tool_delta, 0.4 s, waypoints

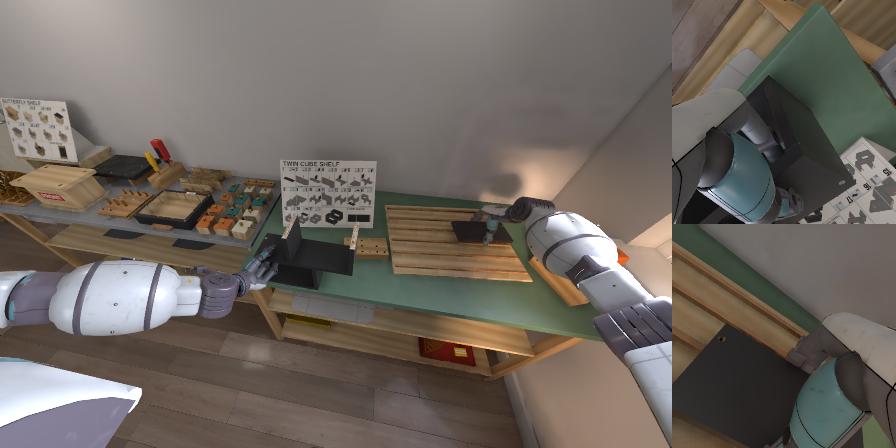R 624 703 662, 1 100 1, 7 -1 100, 104, tips 22 -4 154, 30 122 156, 6 121 154. L -220 622 475, 40 0 92, 0 -100 0, 10, tips 22 -35 155, 29 -65 154, 6 -66 153. Base. Camera 757, 0 71 71, 100 0 0

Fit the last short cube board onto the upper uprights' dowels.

R500500444500500500485t500543500i500474503m500480499 L500499500500500500490t501480495i500510496m500504498 B500500500
